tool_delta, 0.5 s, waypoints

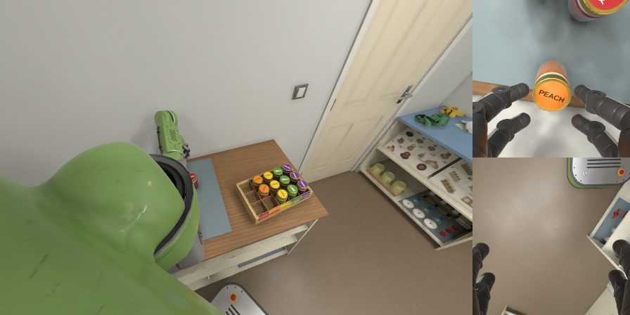R 508 602 -70, 0 100 0, -74 0 67, 126, tips 18 -74 147, 18 74 147, -18 74 147, -18 -74 147. L -314 686 648, -4 100 8, -90 0 -43, 46, tips 18 31 147, 18 -31 147, -18 -31 146, -18 31 146. Base. Head 42 47. Camera 1668, 0 73 68, 100 0 0

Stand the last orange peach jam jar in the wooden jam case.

R500500500500500500500 L502500516500500500493t500496500i500504500m500504500r500497500 B500500500 E499500
